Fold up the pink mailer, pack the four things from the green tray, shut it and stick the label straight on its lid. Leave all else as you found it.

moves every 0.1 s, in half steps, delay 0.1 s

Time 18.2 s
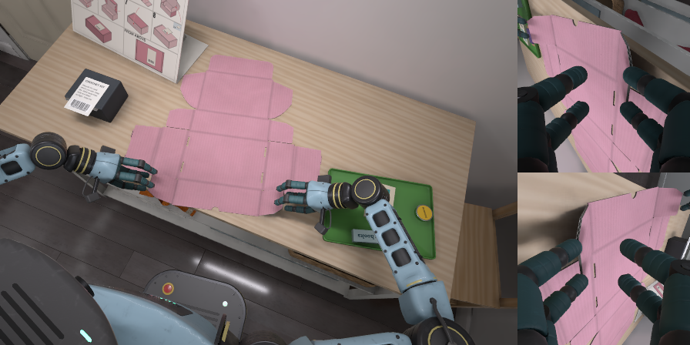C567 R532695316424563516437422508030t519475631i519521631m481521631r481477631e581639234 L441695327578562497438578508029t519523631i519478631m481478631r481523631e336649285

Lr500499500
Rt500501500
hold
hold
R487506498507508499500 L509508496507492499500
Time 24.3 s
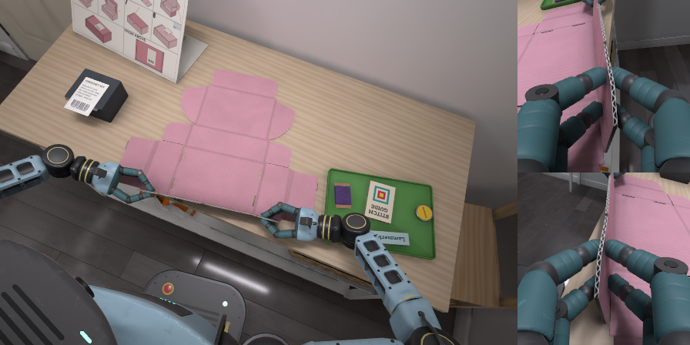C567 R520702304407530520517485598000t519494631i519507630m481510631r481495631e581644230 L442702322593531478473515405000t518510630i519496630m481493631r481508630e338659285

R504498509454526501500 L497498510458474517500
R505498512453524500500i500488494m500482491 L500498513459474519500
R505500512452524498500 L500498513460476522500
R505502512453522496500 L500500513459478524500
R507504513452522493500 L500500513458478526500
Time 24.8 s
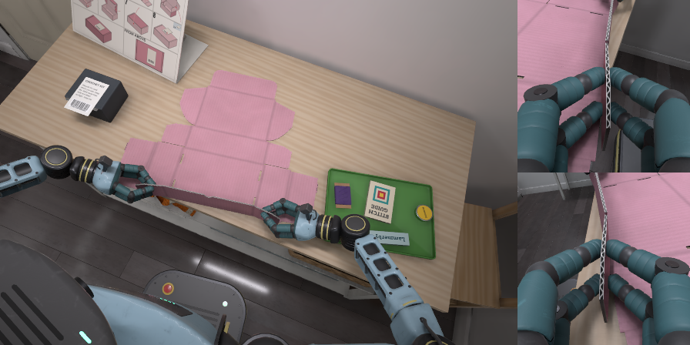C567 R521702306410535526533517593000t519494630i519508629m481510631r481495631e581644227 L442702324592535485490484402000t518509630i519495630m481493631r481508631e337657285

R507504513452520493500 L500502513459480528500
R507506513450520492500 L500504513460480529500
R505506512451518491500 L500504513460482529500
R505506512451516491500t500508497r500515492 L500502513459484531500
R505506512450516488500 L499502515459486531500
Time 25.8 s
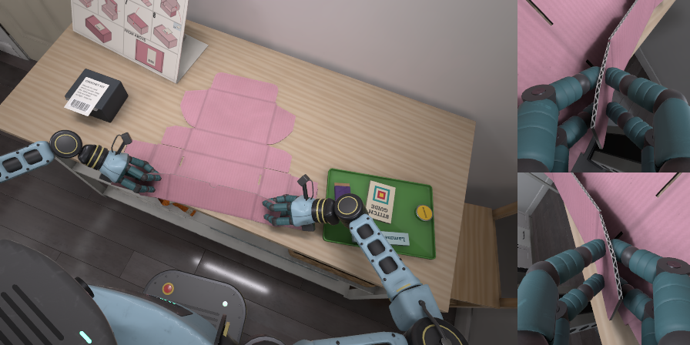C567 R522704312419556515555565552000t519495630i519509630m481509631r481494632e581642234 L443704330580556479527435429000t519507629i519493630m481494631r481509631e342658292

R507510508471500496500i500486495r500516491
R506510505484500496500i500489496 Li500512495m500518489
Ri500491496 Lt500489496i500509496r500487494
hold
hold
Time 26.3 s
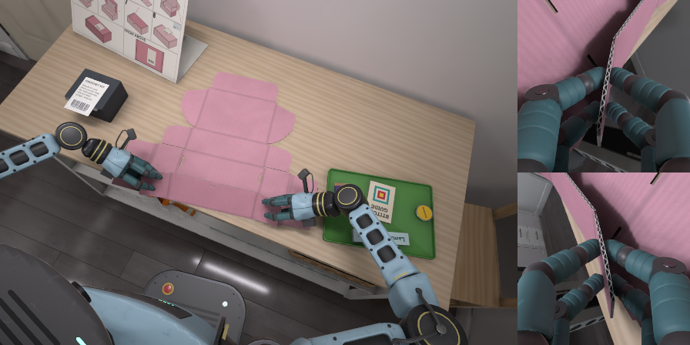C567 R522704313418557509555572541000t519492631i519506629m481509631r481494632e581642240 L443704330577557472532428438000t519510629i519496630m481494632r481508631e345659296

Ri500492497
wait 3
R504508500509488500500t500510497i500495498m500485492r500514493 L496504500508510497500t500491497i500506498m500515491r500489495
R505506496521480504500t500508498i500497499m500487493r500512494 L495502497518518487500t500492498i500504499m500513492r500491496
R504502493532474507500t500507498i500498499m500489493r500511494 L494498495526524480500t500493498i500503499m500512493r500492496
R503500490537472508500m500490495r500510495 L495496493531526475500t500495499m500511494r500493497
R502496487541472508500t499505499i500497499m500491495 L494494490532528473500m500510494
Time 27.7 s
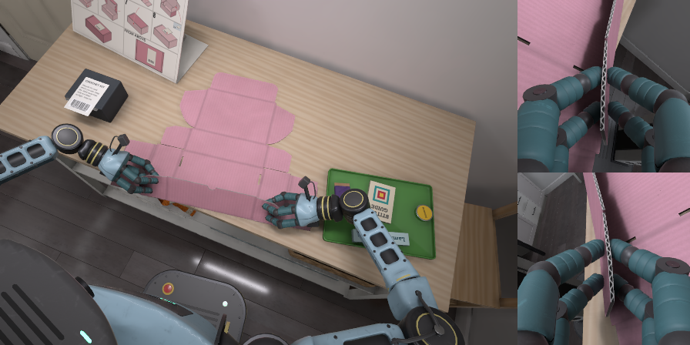C567 R522702310412546506533551579000t518495631i519510631m481509631r481494632e581644238 L442703328582546468495449414000t519509630i519494631m481495631r481510632e344661293

R497496487533462488500 L496494487536536496500r500492496
R497494487534464486500 L497494485536536496500
R497494487531466482500 L496494487538534501500
R497496487530468477500 L497494487537532508500
R497496487527472469500i500497499r500507496 L497494487539528516500
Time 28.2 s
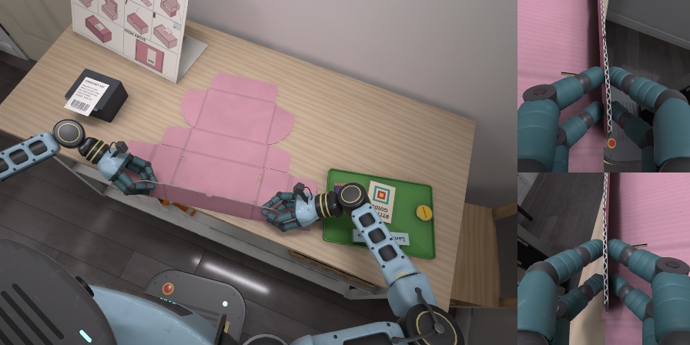C567 R522702308415552497515528595000t519494630i519509630m481510631r481495631e581644239 L441702326576553461472472408000t519509630i519494630m481494631r481510632e345662295

R497496487525478464500 L497496487538522522500
R497496487525480459500 L497496487539520525500
R497498489525482456500 L499496488540518527500
R496500494520482456500 L499498493536518530500
R498500499515484454500 L502500496534518535500
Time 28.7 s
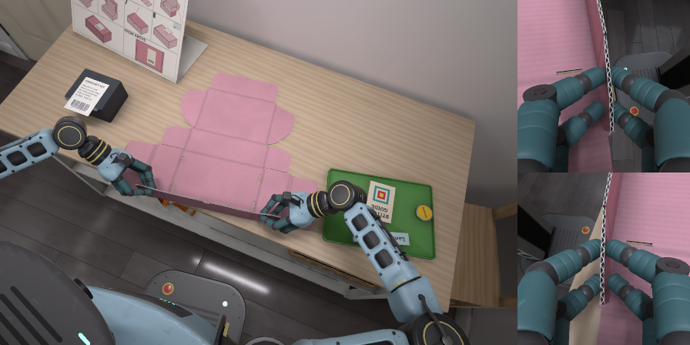C567 R521701305431572497503508600000t519494630i519508629m481510631r481495631e581641237 L441701324561572467460493409000t519510630i519495630m481494631r481510631e345659296

R498500504509484453500 L504500502529516540500
R498502508505484451500 L504500505526516542500
R497502510504480453500 L507502508525520540500
R496504512506476458500 L509504509524524537500i500502501m500508496
R494504515507468465500e488482554 L512504511521532529500
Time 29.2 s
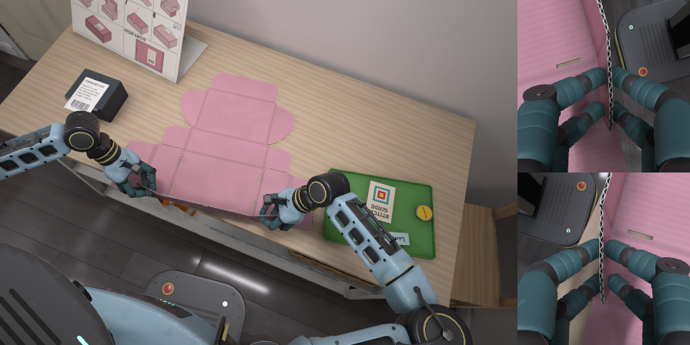C567 R521700306455589495491502600000t519493631i519507629m481510631r481494631e581639241 L441700324538589476449499414000t519510630i519496629m481494631r481510631e351659303

R493506519509462473500e485482555 L513506514520538522500
R493506523509458478500i500499501 L517506515519544516500
R493506523511456479500 L517508515518546514500
R491508522510454480500 L517508515518546514500
R491508522512454481500 L517508515519546512500e542496528
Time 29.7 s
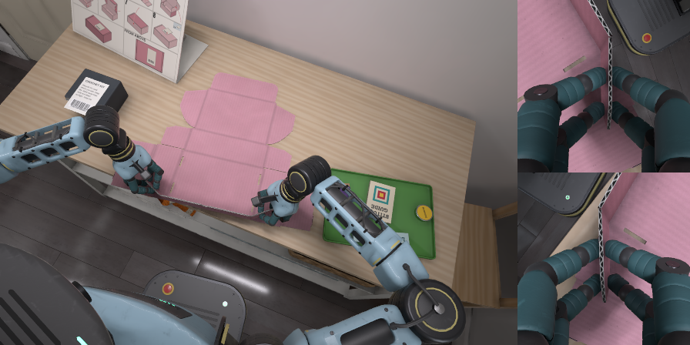C567 R521699309472595491464498593000t519493630i519507629m481510631r481494631e578636251 L443699327522595480427502432000t519510630i519496629m481494631r481510632e360660311

R489508521513454484500 L518510514518546509500e536492525
R488508519515454488500 L519510512518546505500
R486508515516454490500 L519510507518548500500
R484508514517454493500 L518510505517548497500
R483510511516452495500 L519510503518548496500
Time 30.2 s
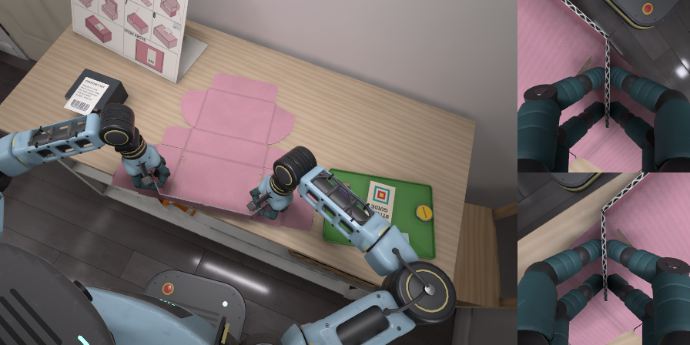C567 R519699313481598492436494576000t519494630i519508629m481509631r481494631e576635257 L447699329514598485409506459000t519509630i519495630m481495631r481511632e367658316

R483510511518452496500 L519512503518548496500
R483510511517452497500 L519512503518548496500
R483510511519454498500e495498509 L521512504518548496500
R483510511519454498500e496496507 L521512504519546494500m500506497r500490496
R481510511519454498500 L521512504517546493500
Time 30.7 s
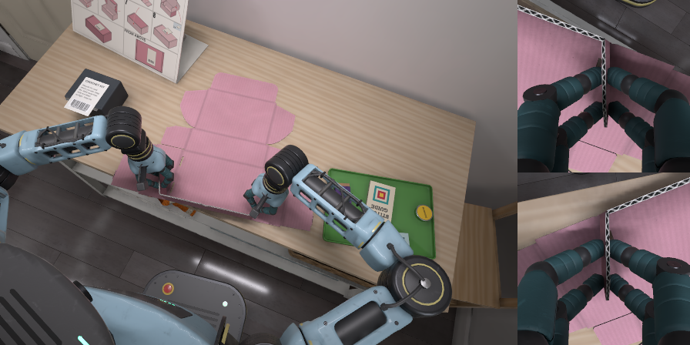C567 R516699315483599496414487550000t519495630i519509630m481510631r481494631e574635260 L450698330513599490401513493000t519508629i519494630m481495631r481511632e370658317

R481510511517454502500 L518512500514546489500
R480510508517454506500i500496500r501509496 L518512500510546485500
R481510506516454513500 L516512499507546481500i500504499m500508496
R482510504514456516500 L517512497506546479500
R483512503513456518500 L515512497505544478500
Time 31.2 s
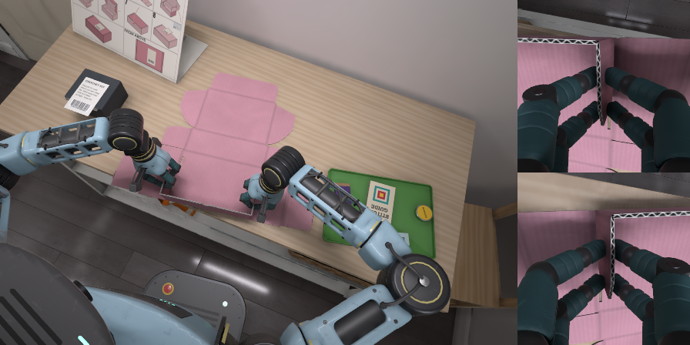C567 R513699317479598500404479518000t519496629i519510631m481510632r481495631e574635260 L454698330519598490406521526000t519506628i519493631m481494631r481510631e371658317

R480512503513456518500 L516512495505544478500
R481512502513456518500 L516512495502544479500t499501502i500506498m501508496r501491495
R481510502511456519500 L516512495502546479500
R479510501507454517500 L517512493498546481500
R480510499503454515500i500493498m500491496e491508518 L517514493497546485500
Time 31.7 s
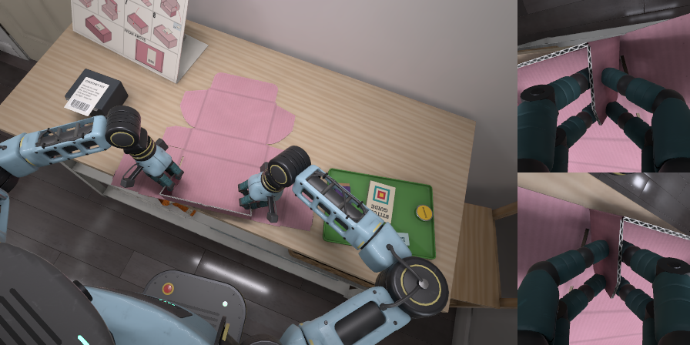C567 R509699317467594497407467486000t519498628i519512632m481511632r481495631e575638259 L457698329528594482422533554000t519504628i519491632m481493632r481509631e369660316

R479510498500452513500 L518514491495548488500t499504503r501491496
R479512498498452513500 L518514491494548490500
R478510495498452513500i500491497r501509496 L519512489492548489500
R479510496499456511500 L517512489494546490500i501510497r501493497
R484508496500468509500 L514510491496532491500
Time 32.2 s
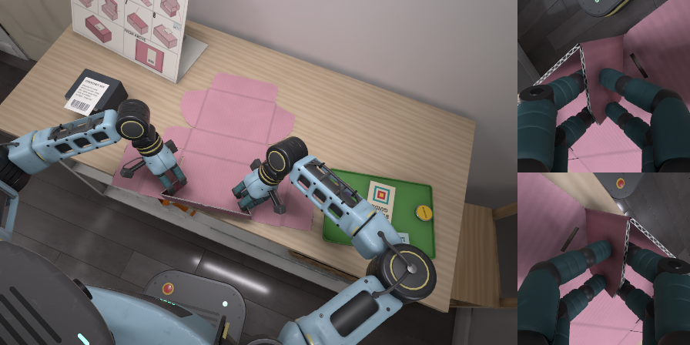C567 R506699316463591482420459456000t519499628i519513632m481511632r481495631e572639265 L459699327525591468446541574000t519503627i519489632m481493632r481509631e374661318

R488508496r501507496
L506510496500506496500
R495506497503502504500 L504508497502500496500
R501506498504516500500t500497503i500490496r501509496 L500508500504486497500
R504506500505530498500 L496508503506470501500
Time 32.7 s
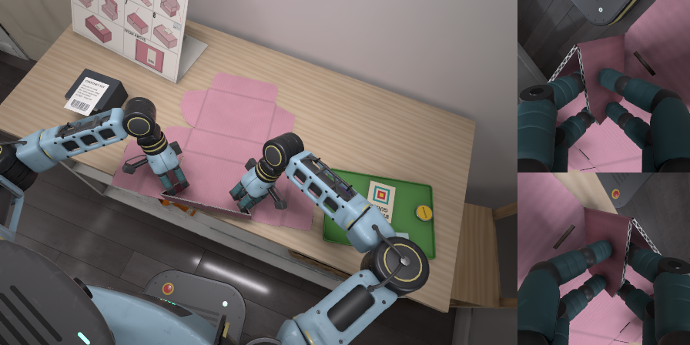C567 R505699316464590478426457449000t519499627i519513632m481511632r481495631e570640268 L460699326523590464456543579000t519503627i519489633m481493632r481509631e377662319

R509506500507540495500 L493508505508460502500t500506503i501511495
R511506501507546495500 L491508509510454503500r501492496
R513506502508548493500e519490467 L491508509510452503500
R513506502506548492500 L491508509510452503500e467490490
R511506501505548491500 L491508509508452506500e475494492
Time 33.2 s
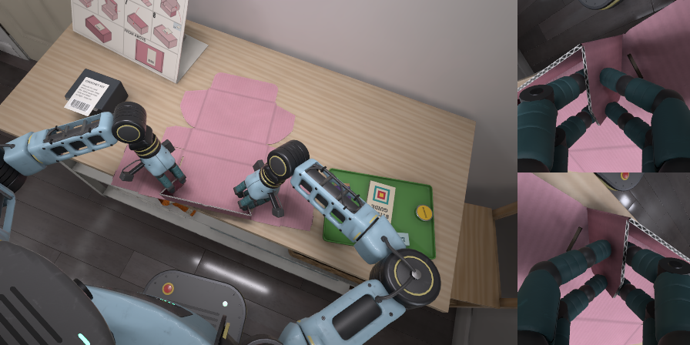C567 R508699317465593490412463469000t519499628i519513632m481512632r481496630e573639263 L458699328528593476434537566000t519504627i519490632m481493632r481509630e372661317

R511506501504548488500 L489508508507454508500e480492494
R511506501500548487500 L489508508505454512500
R509506500498546486500i500490496r501506497 L490508506505454516500
R510506498497546483500 L490508506504454518500
R510506498497544483500 L490508506503456517500
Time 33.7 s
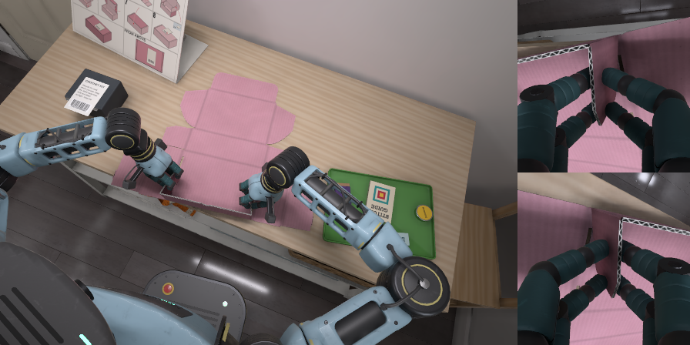C567 R511699317472596500404472498000t519498629i519512631m481512632r481496630e575637259 L456699329525596488414528543000t519505627i519491631m481493632r481509630e369659316

R507506499497534487500 L494508504503468511500
Li501509496r501493497
L500506500
hold
Rr501505497
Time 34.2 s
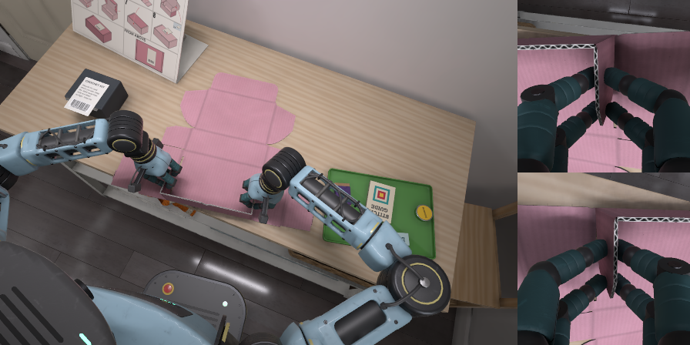C567 R512699317479598501403479515000t519497629i519511631m481512632r481496630e574636260 L454699330520598492407521529000t519506628i519492631m481493632r481509630e370658317

hold
R495506497 L499508497 B501500500
R493506492 L497508492 B503499501
R489506486 L496508487 B507497502
R489508478 L494508481501500498500 B510496503
R486508475502504501500r501505498 L493508478 B512496504
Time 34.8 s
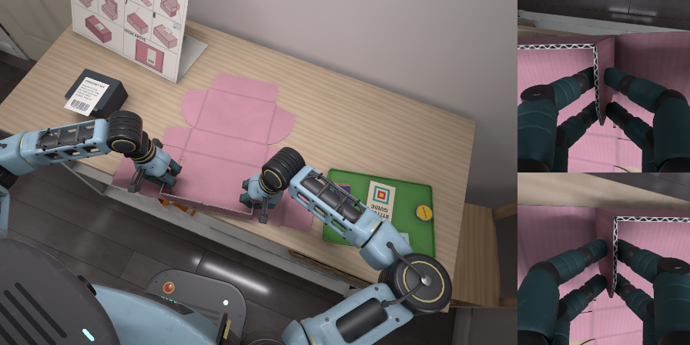C567 R512699317479598501403479514000t519497629i519511631m481512632r481496630e575636261 L454699330520598493407521529000t519506628i519492631m481493631r481509630e370658318

R487506473 L492506476 B512496504
R486506475 L491506478501500498500 B511496503
R489506478503504499500 L495506479 B508497502
R492506485 L497506485 B504498502
L500506491503500499500
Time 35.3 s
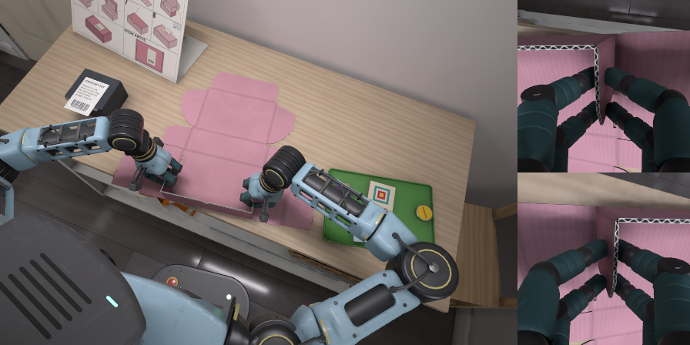C567 R513699318479598501403479514000t519497629i519511631m481511632r481496631e579636265 L455699331520598492407522528000t519506628i519492631m481493632r481509630e369659320

hold
hold
L501508498i501509497r501494498
R496508498502502501500r501505498
Rr501505498e501496498
Rr501504498
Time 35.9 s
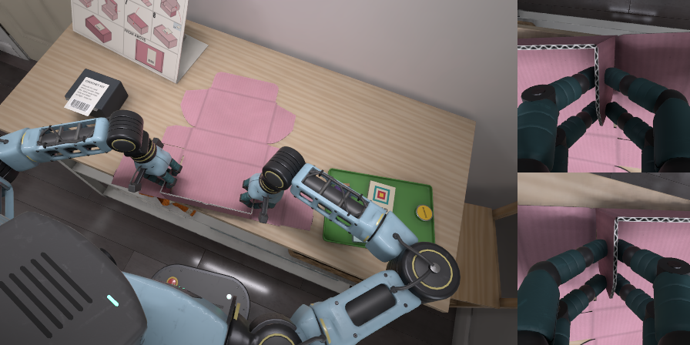C567 R513699317479598502403479515000t519497629i519511631m481511632r481496630e580636265 L454699331520598493407521529000t519507628i519492631m481493632r481508630e369658320

Rr501504498
Rr501504498
Rr501504498
Rr501504498
Rr501504498
Rr501504498
R501500498498506499500t500500501i500495498m500495498r501502499 L496500498499494502500t500501501i500504498m500504498r501497499
R505500496496514495500t500501500i500501500m500501500r500500501 L492500498497484505500t500500499i500500499m500501500r500501500
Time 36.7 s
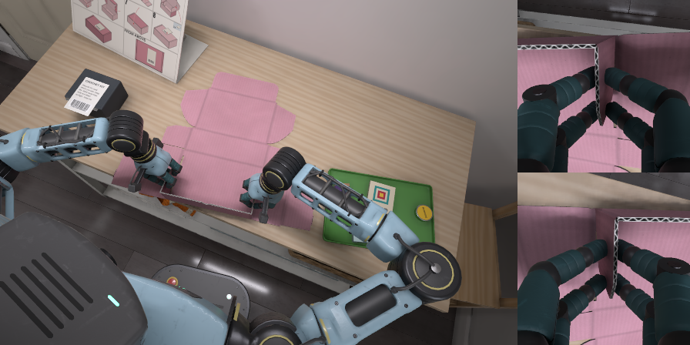C567 R513699317479598502403479515000t519497629i519511631m481511632r481496630e580635265 L454699330520598493407521529000t519507628i519493631m481493632r481508631e369659320

R507500495492524494500t500498500i500502500m500502500r500498500 L490500497495476509500t500502500i500498500m500498500r500502500
R508502493492530494500t500495500i500504500m500504500r500496500 L488502496495470511500t500505501i500496500m500496500r500504500
R507502490490534493500t500486501i500510500m500509499r500487500 L488502494495468511500t500513502i500487500m500485499r500511500
R507502490490534493500t500479502i500512500m500511499r500484500 L488502494495466511500t500518502i500487499m500485499r500512500
R510498489490536493500t500485502i500507500m500507499 L485498494495464511500t500511502m500489499r500509500
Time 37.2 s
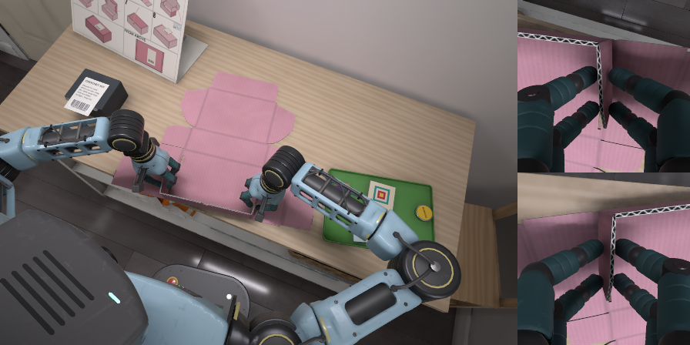C567 R514699316483599499407484532013t519489630i519518631m481518632r481489631e580635265 L452699330515599492402516512013t519515629i519485632m481485632r481515631e370658321

R512494490488540494500t500493501i500502500 L484494496493460510500t500504501i500495499r500505500
R519486498487544495500r500496500 L483486507489456508500t500499501i500499500m500499500
R524476515485546499500 L484476523487454507500
R530468529486546502500 L484468539486452506500
R532462539486546502500 L486464549486454506500
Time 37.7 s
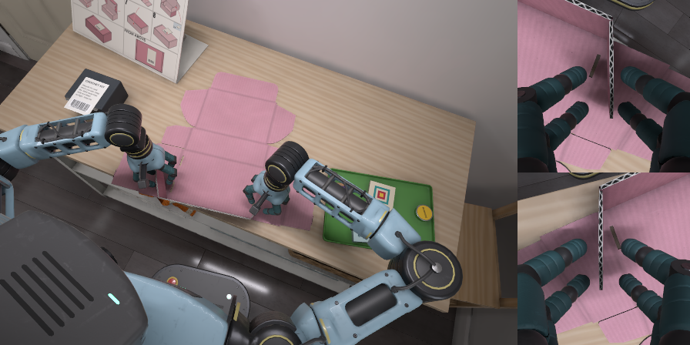C567 R518697316485599495420491559028t519478631i519523631m481523631r481478631e579634265 L449696332512599490402510482028t519522631i519478631m481478631r481522631e370658321

R534464540484546501500e495486511 L488464550486454506500
R532468539484548501500e494486512 L487468547484454505500
R528478532485548503500e491486513 L488478541485452503500
R523490525485548503500e495498511 L489490535485452503500
R519500519485546503500e495500509 L491500527486454502500
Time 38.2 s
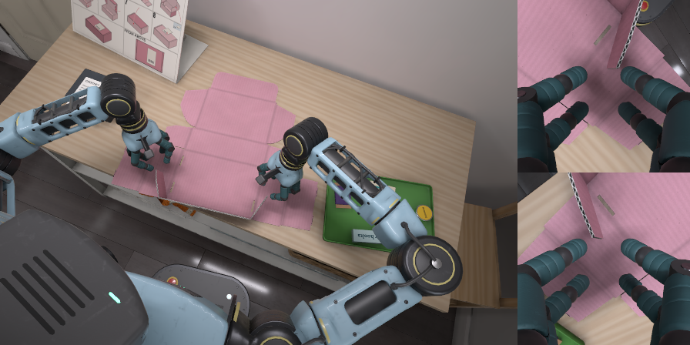C567 R524690324481598489443498582028t519478631i519522631m481523631r481478631e578632267 L447690342513598483414502450027t519522631i519478631m481478631r481522631e371655322

R516506517484546505500 L491506522484454501500
R517510515486546506500 L492510520484454501500
R517510515486546506500 L489510521484454501500
R517508515486546506500 L491508522484454501500
R517508515486546506500 L489508521484452501500
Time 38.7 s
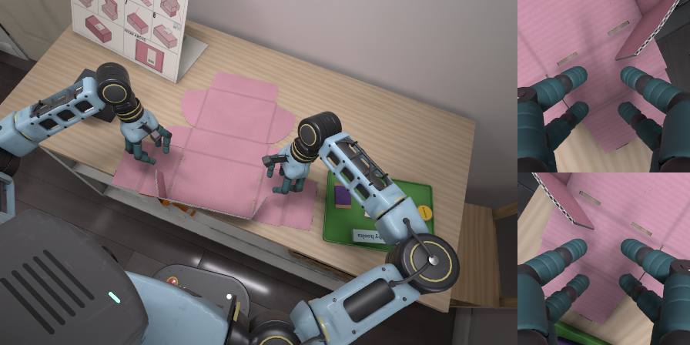C567 R528692328473595486473506596028t519478631i519522631m481523631r481478631e578633268 L445692347519595476434494425027t519522631i519478631m481478631r481522631e370656322

R517508515486546506500 L492508520483452503500
R515510514484546505500 L492510520483454503500
R517508515484546505500 L492510520484454501500
R517508515484546505500 L492510520484454501500
R517508515486548506500 L490508520484454501500e491498495
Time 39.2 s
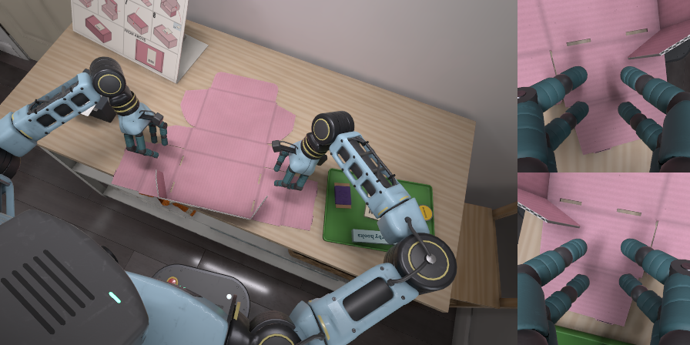C567 R531693332464592486505517598028t519478631i519522631m481523631r481478631e578634268 L444693351526592472462483409027t519522631i519478631m481478631r481522631e369657321

R516510513486546506500 L489508521484454501500
R518510514486546506500 L490508520484454501500
R518510514484546505500e498500504 L489510521484454501500
R515508514484546505500 L492510520483454503500
R515508514483546507500 L492510520481454502500
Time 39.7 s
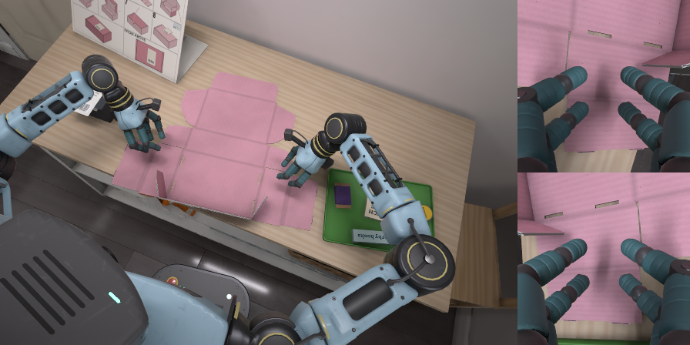C567 R535696335456589489535529589028t519478631i519522631m481523631r481478631e578636268 L442695356535589471493472404027t519522631i519478631m481478631r481522631e367657320

R512508515485546508500 L494508520482454500500
R512510515481546511500 L495508518480456499500
R511510514480544512500 L498510517477456497500
R508510515479542514500 L498510517475456496500
R508510515481542515500 L498512517475456496500
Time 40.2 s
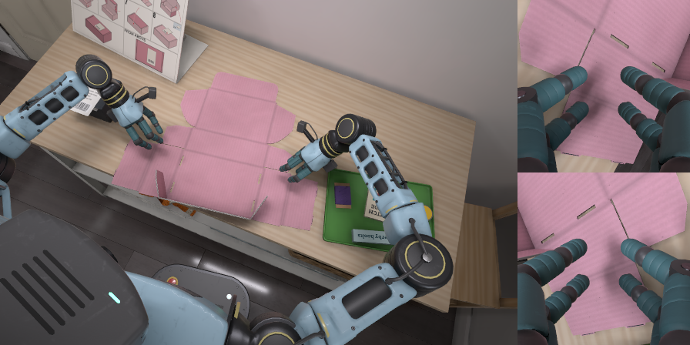C567 R537697338447584493558543569028t519478631i519522631m481523631r481478631e578637268 L441697360544585471523458412027t519522631i519478631m481478631r481522631e367659319

R508510515481542515500 L498510517476458494500
R506510514482544513500 L498510517478458495500
R506510514479542514500 L498510517478458495500
R508510515479542514500 L499510515475458496500
R509510514479542514500 L499512515475458496500
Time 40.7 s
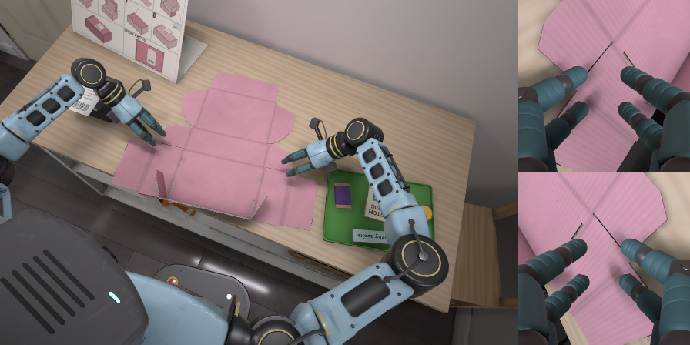C567 R538700342437578498570557543028t519478631i519522631m481523631r481478631e578640268 L441699364556578472545443431027t519522631i519478631m481478631r481522631e366661317

R507510513479544514500e501506498 L499510515475458496500
R507510513479544514500e501504498 L498510517475456496500
R507510513479544514500 L499510515476456494500
R508510515481542515500 L499510515476456494500
R506510514481542515500 L499510515476458494500
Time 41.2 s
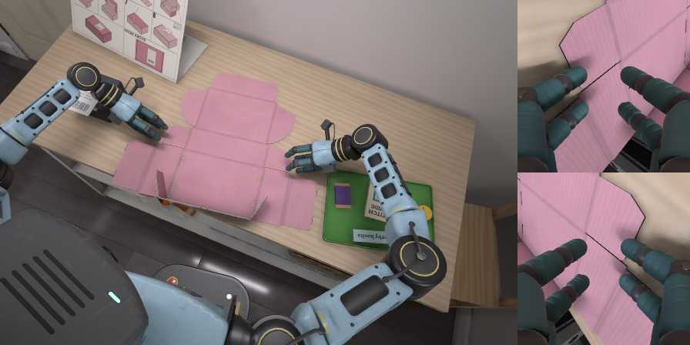C567 R540702345430571507572569511028t519478631i519522631m481523631r481478631e578641267 L442701368566572477560432459027t519522631i519478631m481478631r481522631e365663316

R506510514479542514500 L498510517475458496500
R505508512483536511500 L500508513479464496500
R504504506
hold
hold
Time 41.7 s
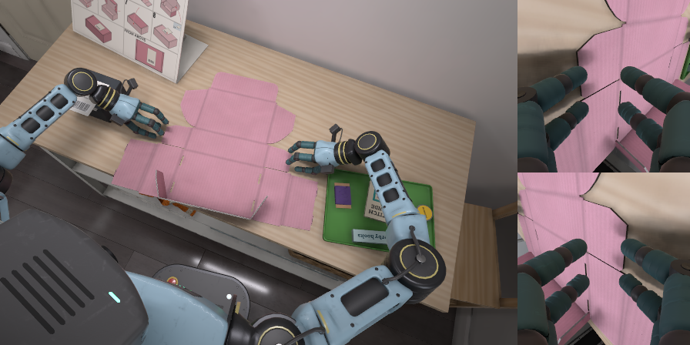C567 R541703348427567516565574486028t519478631i519522631m481523631r481478631e579643266 L442703371572567484565426484027t519522631i519478631m481478631r481522631e363664314

hold
R491512504 L506514501e510500507
R482524509 L514528503
R477524510 L519528503
R480516508 L518518500
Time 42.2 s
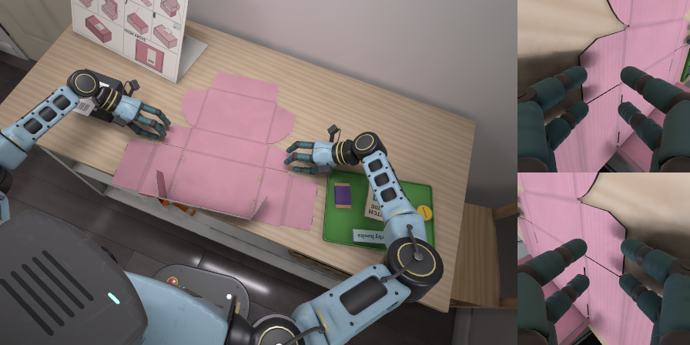C567 R540706349427567517565574486028t519478631i519522631m481523631r481478631e578644267 L443706371573567484565426485027t519522631i519478631m481478631r481522631e363664314

R483506503 L514504498
R487500500 L512498495
R489494499 L509494496
R491490500 L507490495
R491482500m500499500 L507482495
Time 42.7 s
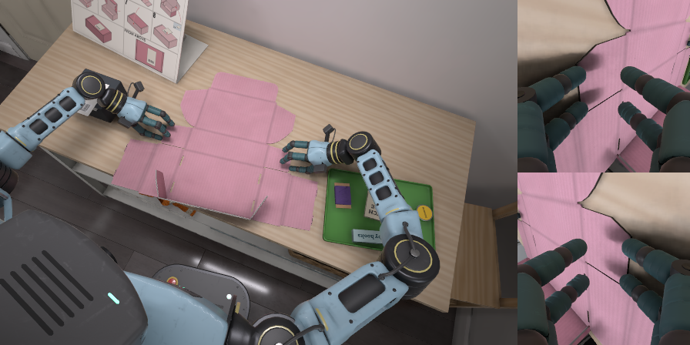C567 R537707350428567517566574486029t519478631i519524631m481524631r481478631e578644268 L445707371572567484566426485029t519522631i519477631m481477631r481522631e365665315

R491474500i500497499 L509474496i500502500
R487464500m500496500 L512464495m500503500
R484458501i500495499 L514458494i500504499m500504499
R476456503i500494499m500494499 L522456493i500505499m500505499
R470456505i500493499m500493499 L529456492i500506499m500506499
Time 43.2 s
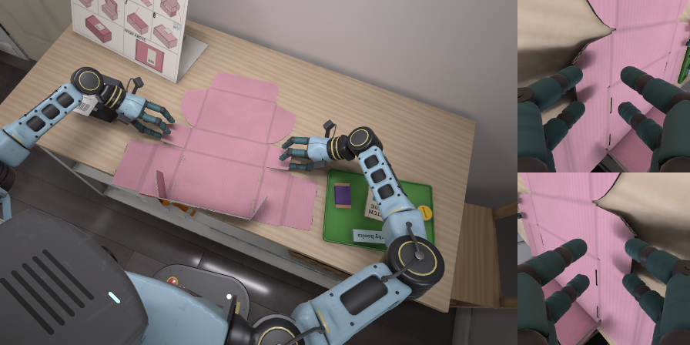C567 R536701351428568517566574486031t519478631i519526632m481526632r481478631e578643268 L446701371572568484566426485031t519522631i519474632m481474632r481522631e365664315

R463458506e498480508 L535458489i500507499m500507499
R458464508501500503500i500493499m500493499 L541464490i500507499m500507499
R452470509i500494499m500494499 L545470487
R450476510m500497500 L548476486m500503500
R450480510i500501500m500501501 L549480487i500499501m500500501
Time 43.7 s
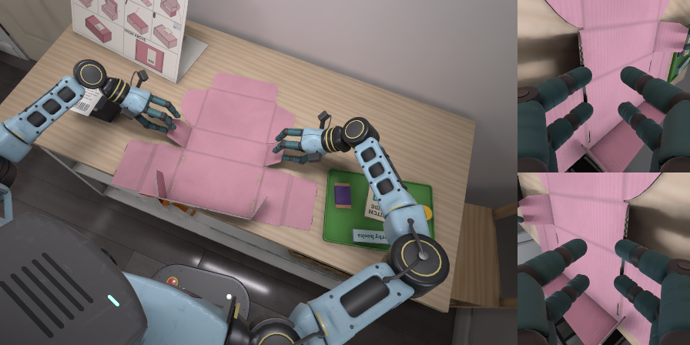C567 R530692352428568517566574486022t519478631i519516629m481516629r481478631e578638268 L453693370572568484566426484022t519522631i519483629m481483629r481522631e366662317

R452484509i500504501m500504502 L548484486i500497502m500497502
R465490507i500506502m500506503 L535490489i500495502m500495502
R483494503i500507502m500507503 L516496495i500493502m500493503
R512500495i500508502m500508503 L486502502i500492502m500493503e493494496
R539504489i500509502m500509503 L459506506i500492502m500492503
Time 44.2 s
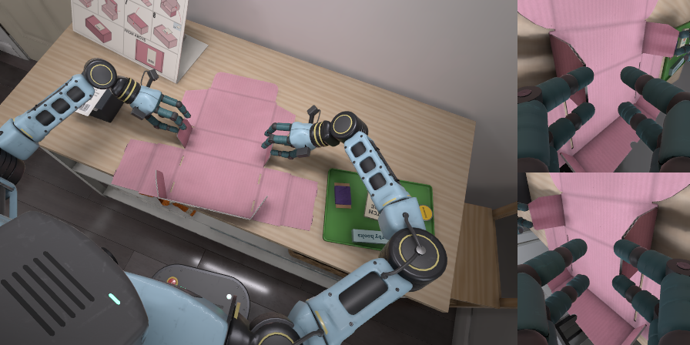C567 R523690354428567517566574486022t519478631i519517630m481516630r481478631e577637270 L460690368572567484565426484022t519522631i519483630m481484630r481522631e370662319

R553506484i500509502m500510502 L445508510i500491502m500491502
R555508485i500508502m500509502 L444510512i500492502m500491502
R551520492497496505500i500503501m500507501 L452520516495506497500i500495501m500493501
R549532501495490511500i500498500m500500499 L453532521490510493500i500501499m500499499
R549546505492486516500m500497499 L458544526485514490500i500503499m500503499
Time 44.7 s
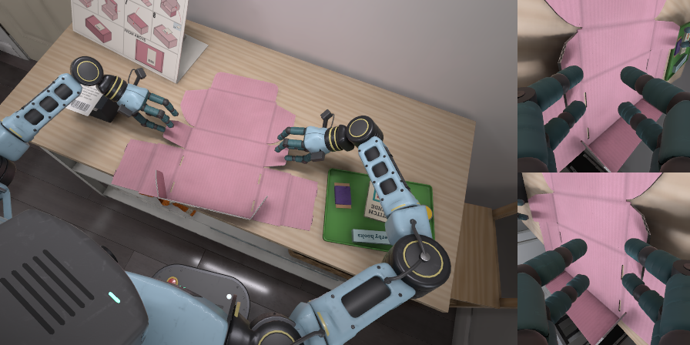C567 R533692352427566516565575486031t519478631i519526632m481526632r481478631e578639268 L450692371573566482564425485031t519522631i519474632m481474632r481522631e366661317

R546550508491484518500i500497499m500496499e463554551 L462550526485516490500
R531536505e470546545 L473536518488512492500
R516520499496494507500
L494504499
hold
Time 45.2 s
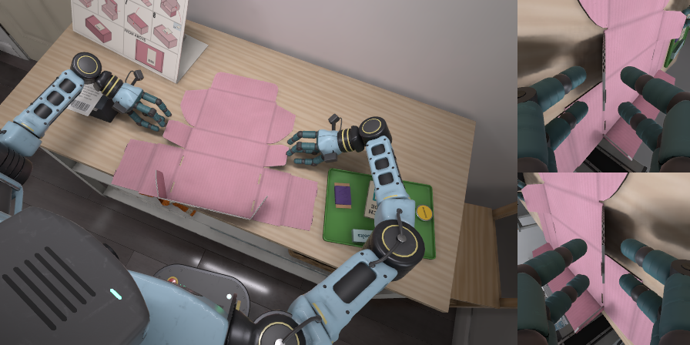C567 R540699353420559506558580487028t519478631i519522631m481523631r481478631e573647275 L444699375575560471559420486028t519522631i519477631m481477632r481522631e372664320

hold
hold
R487508503493490501500 L510506498494508504500
R477514506487482503500e451526551 L521514495488516505500
R465524507487482503500e448534554 L533522492488518505500
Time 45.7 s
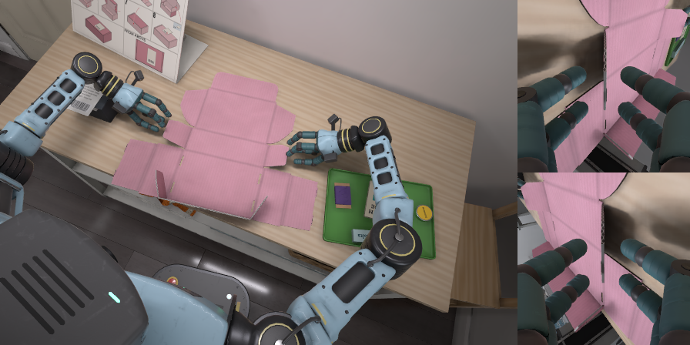C567 R540700353420559504559580487028t519478631i519522631m481523631r481478631e573647276 L444700374574560469559420486028t519522631i519477631m481477632r481522631e373664320

R460530509491490500500e461534532 L541528490493512505500
R456526507494496490500 L542526488499504511500
R455518504497500480500 L541520485504500518500
R459510506494500472500 L538512488507500526500
R466506505493500470500 L531508489508500529500
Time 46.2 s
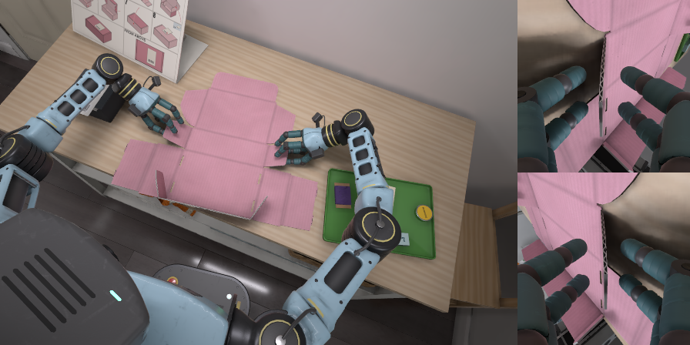C567 R532705355423563495563576486028t519478631i519522631m481523631r481478631e566652283 L452705373567564462564425485028t519522631i519477631m481477631r481522631e382664324

R476504503494500477500 L522504493506500523500
R487500503498500486500
hold
hold
R499498497
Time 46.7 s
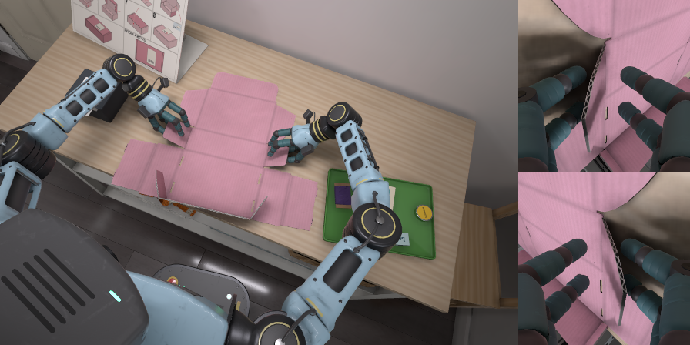C567 R528706356432573493573567484028t519478631i519522631m481523631r481478631e566649284 L456706372558573464573433483028t519522631i519477631m481477631r481522631e385662325

hold
Rt500505500i500495500m500494500r500505500 Lt500495500i500506500m500506500r500495500
hold
Rt500505500 Lm500506500
Rt500505500i500495500m500494500r500505500 Lt500495500i500506500m500506500r500495500
Rt500505500i500495500m500494500r500504500 Lt500496500i500506500m500506500r500495500
Rt500505500i500495500m500494500r500504500 Lt500495500m500506500
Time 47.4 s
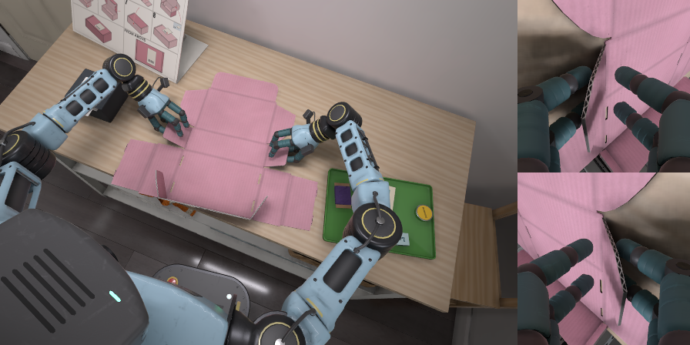C567 R528706356432573493573567484017t519484631i519517631m481517631r481483631e566649284 L456706372558573464572433483017t519516631i519483631m481484631r481517631e384662325

Rt500505500i500495500m500494500r500505500 Lt500495500i500506499m500506499r500495500
Rt500505500i500495500m500494499 Lt500495500i500506499m500506499r500495500
Rt500505500i500495500m500494499r500504500 Lt500495500i500505500m500506500
Rt500505500i500495500m500500499r500505500 Lt500495500i500504500m500505500r500495500
Rt500502500i500495500m500501500 Lt500497500i500502500m500501500r500495500
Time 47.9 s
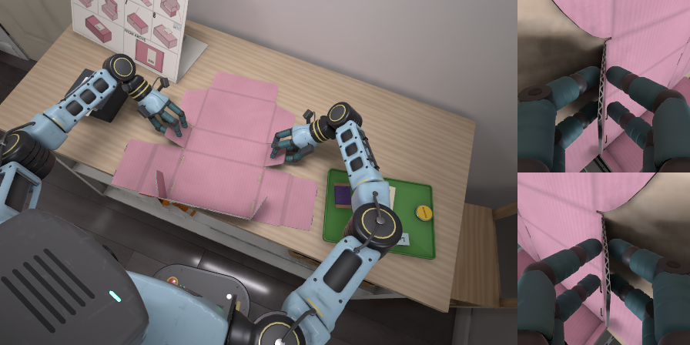C567 R528706356432573493573567484002t519492631i519510631m481509631r481489631e566649284 L456706372558573464572433483002t519509631i519491631m481491631r481510631e384662325

Rt499500500i500499500r500505500 Lt500501500i500499500m500500499r500495500
Rt500502499i500498499m500499500r500501500 Lt500497499i500504499m500506498r500497499
Rt500506497i500492496m500492497r500506497 Lt500493497i500511495m500513495r500492496
Rt500510495i500485493m500486494r500511494 Lt500489495i500517492m500518492r500486492
Rt500512494i500482491m500483492r500514492 Lt500489494m500518491r500484491
